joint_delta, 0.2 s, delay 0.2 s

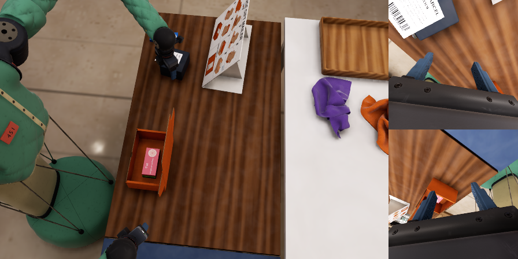R joints 60 73 -75 130 -91 64 -81, 551 -264 197, 1 42 -91, -71 -63 -30, 70. L joints 68 80 -87 124 -104 76 -94, 562 447 152, 0 -1 -100, 65 -76 1, 79. Torso joints 739. Base. Camera 766 -436 1480, -4 42 -91, 99 11 0

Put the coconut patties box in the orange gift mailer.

L488540512420526474203503
